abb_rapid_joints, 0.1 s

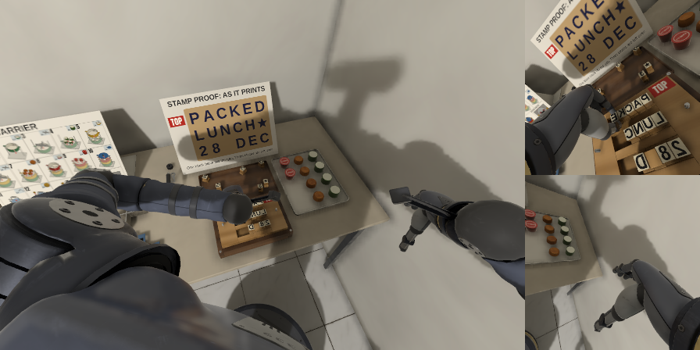R joints 52 45 -59 133 35 -98 69, 458 -146 261, 0 0 -100, 100 0 0, 96, tips 15 -12 123, 21 106 124, 4 106 125, -13 107 122, -28 104 102. L joints 25 54 -68 126 7 -99 114, 383 278 76, 2 2 -100, -67 -74 -3, 6, tips 15 -32 124, 16 -60 125, 7 -45 62, -10 -42 56, -22 -41 51. Torso joints 784. Base. Head 29 52. Camera 115 37 708, 53 30 -79, 49 -87 0
T_ROB_R: MoveAbsJ [51.9,44.7,-58.6,132.5,35.4,-97.8,68.7], vmax, fine, tool0;
T_ROB_R: g_MoveTo 96.0;
T_ROB_R: Set_thumb [14.9,-12.0,123.1];
T_ROB_R: Set_index [21.1,105.7,124.2];
T_ROB_R: Set_middle [3.9,106.3,125.3];
T_ROB_R: Set_ring [-12.5,106.7,121.6];
T_ROB_R: Set_little [-28.1,104.4,102.2];
T_ROB_L: MoveAbsJ [24.7,54.4,-67.6,125.5,7.0,-99.3,113.5], vmax, fine, tool0;
T_ROB_L: g_MoveTo 5.5;
T_ROB_L: Set_thumb [15.2,-32.3,124.5];
T_ROB_L: Set_index [15.8,-60.2,125.3];
T_ROB_L: Set_middle [6.8,-45.5,62.4];
T_ROB_L: Set_ring [-10.4,-42.3,56.3];
T_ROB_L: Set_little [-21.7,-41.4,51.3];
Set_torso [784.4];
Set_base [0.0,0.0,0.0];
Set_head [29.4,52.3];

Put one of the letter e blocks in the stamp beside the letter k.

T_ROB_R: MoveAbsJ [51.9,44.7,-58.6,132.4,35.4,-97.7,68.6], vmax, fine, tool0;
T_ROB_L: MoveAbsJ [25.0,54.5,-66.8,124.8,9.4,-98.2,112.6], vmax, fine, tool0;
T_ROB_L: g_MoveTo 0.0;
T_ROB_L: Set_thumb [16.1,-43.6,121.1];
T_ROB_L: Set_index [17.4,-49.2,121.5];
T_ROB_L: Set_middle [6.8,-44.7,63.2];
T_ROB_L: Set_ring [-10.1,-42.2,56.4];
T_ROB_L: Set_little [-21.3,-41.4,51.2];
